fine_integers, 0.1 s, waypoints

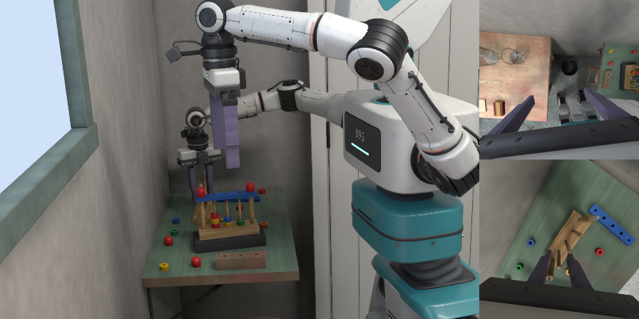R 436 -592 70, 0 0 -100, -98 -18 0, 40. L 474 121 415, 0 0 -100, 0 -100 0, 128. Base. Camera 674 1291 750, -18 -94 -28, -98 21 -6
43575,-59170,6952,24089,-20141,-23,3967,47365,12089,41496,31415,-3,4,12800,0,0,0

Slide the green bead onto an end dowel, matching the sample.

43593,-59162,8295,24138,-20082,22,3967,47346,12092,41462,31413,-2,4,12800,-44,3,-2
